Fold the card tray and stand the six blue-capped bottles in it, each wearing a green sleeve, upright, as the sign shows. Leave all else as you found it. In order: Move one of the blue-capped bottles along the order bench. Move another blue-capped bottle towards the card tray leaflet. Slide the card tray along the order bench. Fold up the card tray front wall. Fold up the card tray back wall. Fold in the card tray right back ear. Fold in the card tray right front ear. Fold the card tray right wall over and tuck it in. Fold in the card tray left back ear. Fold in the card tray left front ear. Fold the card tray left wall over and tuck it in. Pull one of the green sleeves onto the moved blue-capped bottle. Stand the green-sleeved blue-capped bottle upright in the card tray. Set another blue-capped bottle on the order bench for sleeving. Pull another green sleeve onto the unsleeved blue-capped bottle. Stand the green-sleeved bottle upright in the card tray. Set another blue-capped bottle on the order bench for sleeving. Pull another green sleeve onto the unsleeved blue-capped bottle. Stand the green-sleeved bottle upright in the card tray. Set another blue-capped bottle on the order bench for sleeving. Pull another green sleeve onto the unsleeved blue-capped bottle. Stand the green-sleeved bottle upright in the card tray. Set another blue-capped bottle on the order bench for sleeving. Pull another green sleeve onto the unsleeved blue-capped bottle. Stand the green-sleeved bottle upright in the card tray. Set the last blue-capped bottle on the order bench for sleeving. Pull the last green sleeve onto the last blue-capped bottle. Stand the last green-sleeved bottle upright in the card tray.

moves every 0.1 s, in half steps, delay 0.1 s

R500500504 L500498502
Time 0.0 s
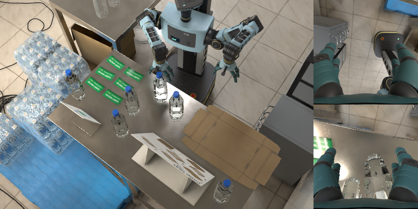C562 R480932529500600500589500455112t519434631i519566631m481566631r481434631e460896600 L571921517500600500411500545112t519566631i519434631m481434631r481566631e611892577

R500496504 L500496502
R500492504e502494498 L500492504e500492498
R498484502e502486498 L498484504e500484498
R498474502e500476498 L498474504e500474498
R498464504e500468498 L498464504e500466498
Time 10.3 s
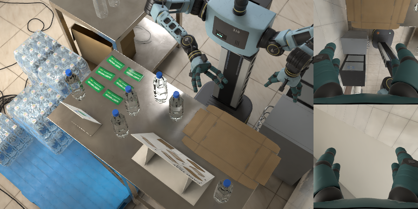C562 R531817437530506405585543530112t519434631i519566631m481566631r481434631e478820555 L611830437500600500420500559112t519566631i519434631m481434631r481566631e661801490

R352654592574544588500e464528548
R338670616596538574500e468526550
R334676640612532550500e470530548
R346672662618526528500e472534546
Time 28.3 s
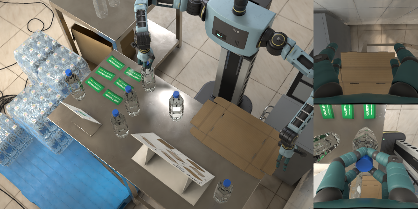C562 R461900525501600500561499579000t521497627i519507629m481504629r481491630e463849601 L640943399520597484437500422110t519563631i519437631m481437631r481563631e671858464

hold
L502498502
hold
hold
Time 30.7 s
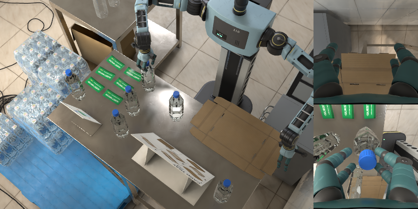C562 R461900525500600500561500579049t517462631i519527631m481526631r481469631e463848601 L640943399521597484438501421110t519563631i519437631m481437631r481563631e671858464

R506402502t501501500e500472488
R518412484t501508498i500489497m500490497r500514497
R534432460t501503500i500503500m500503500r500499500
R554452430
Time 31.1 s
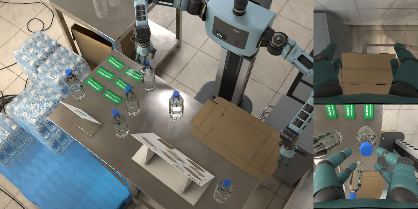C562 R463886524500600500561500579038t518469631i519523630m481523630r481476630e463843598 L641943399521597484438500421110t519563631i519437631m481437631r481563631e671858464

R572466408
R588476390e502464380
R598482378e512464368
R604488372e524466358
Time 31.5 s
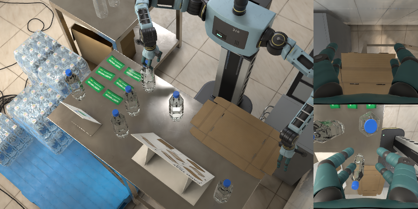C562 R471881512500600501561499579044t519470631i519529631m481529631r481471631e462840586 L641943399521597484438501421110t519563631i519437631m481437631r481563631e671858464

R606496370e536472356
R604502372
R596508380
R584516396
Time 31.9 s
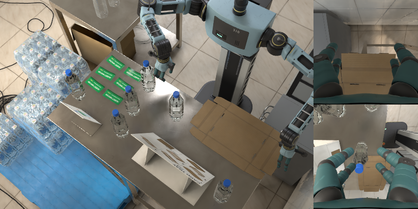C562 R487879492500600502561499579044t519470631i519530631m481530631r481470631e467835564 L641943399521597484438500421110t519563631i519437631m481437631r481563631e671858464

R570520416
R546518446
R526512472
hold
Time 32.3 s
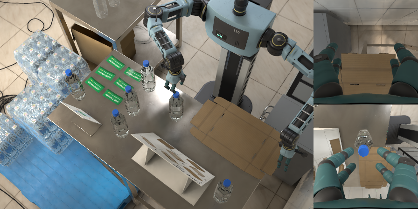C562 R500882476500600501561499579044t519470631i519530631m481530631r481470631e475835548 L641943399521597484438500421110t519563631i519437631m481437631r481563631e671858464

R502502500
hold
hold
hold
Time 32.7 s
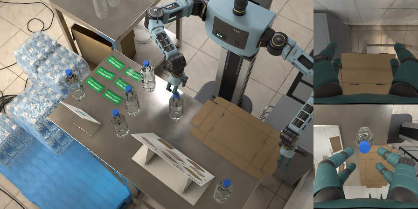C562 R501883475500600500561499579044t519470631i519530631m481530631r481470631e475836547 L641943399521597484438500421110t519563631i519437631m481437631r481563631e671858464

hold
R498500504
R496500506
hold
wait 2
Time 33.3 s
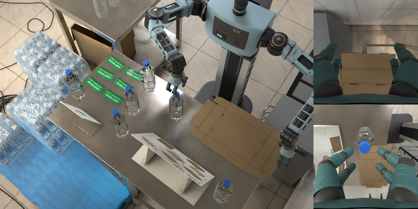C562 R500883475500600500561499579044t519470631i519530631m481530631r481470631e475836548 L641943399521597484438500421110t519563631i519437631m481437631r481563631e671858464

hold
R496532504t500504499i500495499m500495499r500505499e496508502
R492564506t500515496i500479494m500479494r500521494e492520502
R492576506t500506499i500492499m500493499r500508499
R494570506t500515496i500478493m500478493r500522493
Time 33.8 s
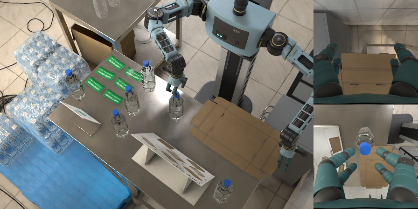C562 R500886475500600500561499579033t519475630i519524630m481524630r481476630e475837548 L641943399521597484438500421110t519563631i519437631m481437631r481563631e671858464

R498558504t500495502i500508503m500508503r500493503
R500548504t500494502m500509503
R500534504i500513504
Rr500492501
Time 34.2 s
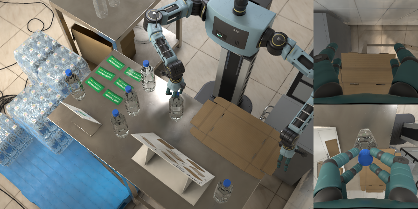C562 R499897476500600501561499579025t519478630i519519630m481519630r481482630e474841548 L641943399521597484438500421110t519563631i519437631m481437631r481563631e671858464

Rr500497500
Rt500505500i500495500m500495500r500505500
Rm500495500r500505500
Rt500505500i500494500m500495500r500505500
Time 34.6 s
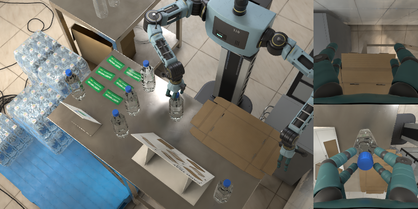C562 R499899476500600500561499579032t519476631i519524631m481524631r481476631e473842548 L641943399521597484438500421110t519563631i519437631m481437631r481563631e671858464

Rt500505500i500495500m500495500r500505500
Rt500505500i500495500m500495500r500505500
Rt500505500i500495500m500495500r500505500
Rt500505500i500495500m500495500r500502500
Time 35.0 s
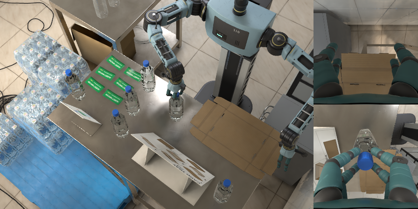C562 R499899476500600500561499579018t519483631i519517631m481517631r481482631e473842548 L641943399521597484438500421110t519563631i519437631m481437631r481563631e671858464

Rt500505500i500495500m500501500r500500499
Rt500505500i500495500m500501500
Rt500505500i500495500
Rt500505500i500495500
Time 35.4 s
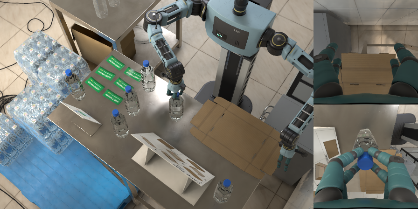C562 R499899476500600500561499579006t519489631i519511631m481516631r481482631e473842548 L641943399521597484438500421110t519563631i519437631m481437631r481563631e671858464

Rt500505500i500495500r500499500
Rt500505497i500491496m500490496r500509497
Rt500515491i500476485m500473487r500526488
Rt500521486i500469477m500466479r500534481
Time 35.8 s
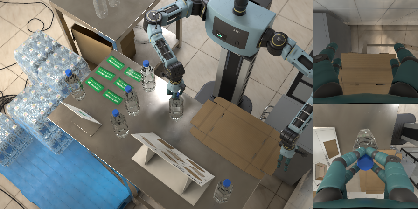C562 R499899476500600500561499579000t519494631i519507631m481516631r481483630e473842548 L641943399521597484438500421110t519563631i519437631m481437631r481563631e671858464

Rm500469481r500530482
Rt499519488i500471479m500472482r500528483
hold
hold
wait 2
